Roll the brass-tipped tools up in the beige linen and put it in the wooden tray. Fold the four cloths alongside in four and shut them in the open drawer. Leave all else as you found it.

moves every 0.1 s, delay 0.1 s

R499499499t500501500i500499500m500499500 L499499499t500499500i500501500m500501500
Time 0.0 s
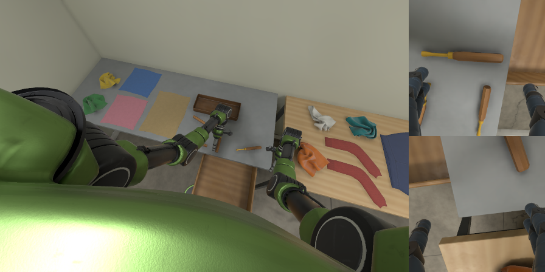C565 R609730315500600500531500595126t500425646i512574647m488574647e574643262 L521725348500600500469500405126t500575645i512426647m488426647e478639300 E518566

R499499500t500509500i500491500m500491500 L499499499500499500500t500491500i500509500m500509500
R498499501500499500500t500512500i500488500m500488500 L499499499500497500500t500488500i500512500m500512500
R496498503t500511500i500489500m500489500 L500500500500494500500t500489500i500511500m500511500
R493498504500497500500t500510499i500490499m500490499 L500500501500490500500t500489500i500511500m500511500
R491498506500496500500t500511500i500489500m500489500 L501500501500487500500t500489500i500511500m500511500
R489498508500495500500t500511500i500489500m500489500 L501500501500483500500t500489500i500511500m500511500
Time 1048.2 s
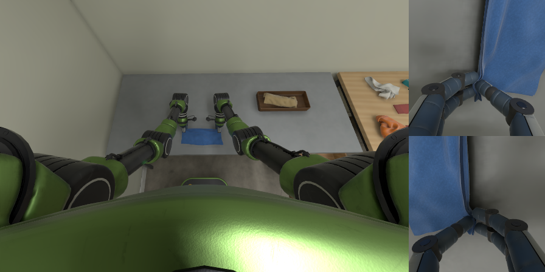C568 R524729356500600499499501600000t500487645i512503647m488503646e543634298 L468729355500600498501498400000t500506645i512493647m488492646e454637296 E500569

hold
R500499500t500507497i500495497m500497498 L500499500t500494497i500505498m500504498
R500499501t500499499i500506500m500507500 L500499501501500500500t500504499i500496499m500495499
R500498503501500500500t500490500i500518500m500518500 L500499502t500516500i500485500m500486500
R500498504502500500500t500487501i500521500m500520501 L500499503502500500500t500519500i500482500m500483500
R501498504i500517500 L500499504502500500500t500516501m500487501
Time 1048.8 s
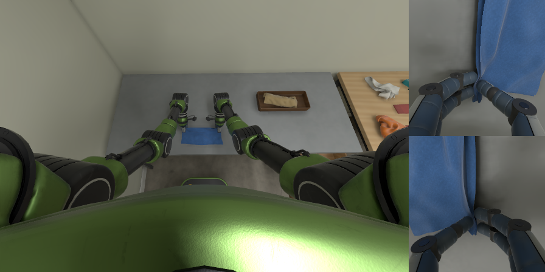C568 R524729356500600499499501600006t500485645i512508646m488509646e543634299 L468729356500600499501499400005t500511645i512490646m488488646e454637296 E500569

R501498504502500500500 L500498504503500500500t500508500
R500498504503500500500t500498500 L500498504
R500498504 L500498504503500500500
R500498503503500500500 L500498504
R500498504 L500499504503500500500
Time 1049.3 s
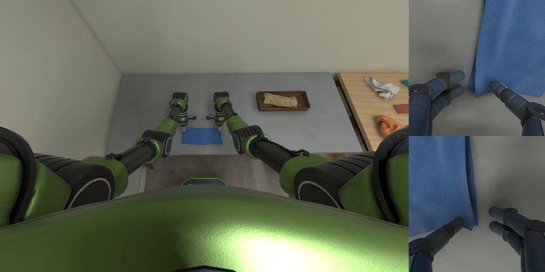C568 R524728359500600502499498600033t500474646i512525647m488525647e543634299 L468728358500600503501503400034t500526645i512475646m488475647e454637296 E500569

R500498503502500500500 L500499503
L500499502
hold
hold
hold
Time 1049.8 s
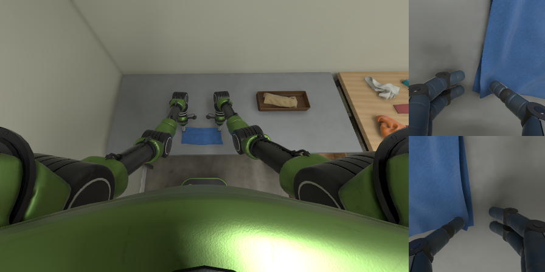C568 R524728360500600504499496600033t500474646i512525647m488525647e543634299 L468728360500600505501505400034t500526645i512475646m488475647e454636296 E500569

R501496500502500500500 L500496500502499500500t500504500i500495500m500495500
R501492500503501500500 L500491500503498500500t500505500
R502485501506502499500 L500484501506497500500
R503479501509503499500 L500477502509496500500m500498500
R505473502512505499500 L500473501512495500500
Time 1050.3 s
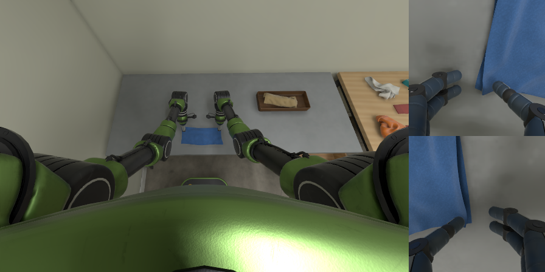C568 R525725361500600509501491600033t500474646i512525647m488525647e544636296 L468725360500600509503509400043t500531645i512471647m488471647e453638293 E500569

R507470501514508500500 L501471501513492500500
R510471499512512501500 L502474499510487499500
R512475497508516502500 L504479498506483499500
R514480496505518503500 L506484497503480498500
R516483495504519503500 L509486497501478497500
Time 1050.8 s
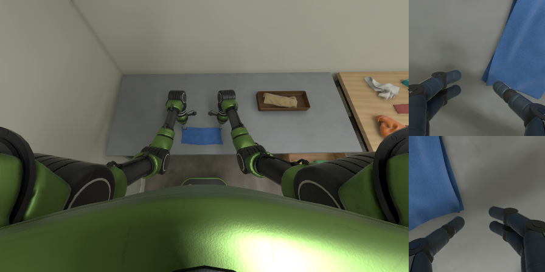C568 R528714362502597524516476596033t500474646i512525647m488525647e548643282 L468714362497597523519523405044t500531645i512470647m488471647e451644282 E500569

R518485494503519503500 L511488496500478497500
R520486492503520503500 L514489495500478497500
R521488491503520503500 L515490494501478497500
R521488490504520503500 L517491493501478496500
R521489489504519503500 L517493492501478496500
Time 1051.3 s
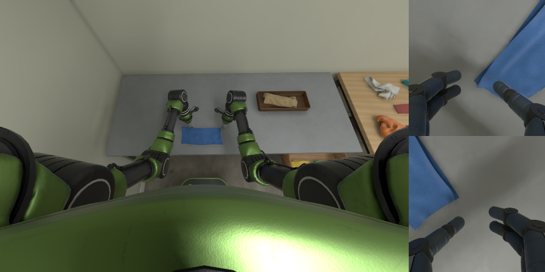C568 R536708359505596527543473586033t500474646i512525647m488525647e552646274 L474710360494597522549522416044t500531645i512470647m488470647e451645278 E500569

R522489490503519503500 L517494493501478496500
R522490490503520503500 L517496493501478497500
R521490490503520503500 L516497493501478497500
R520489490501520502500 L515498494500479496500
R519488490499521500500 L514499493499480495500
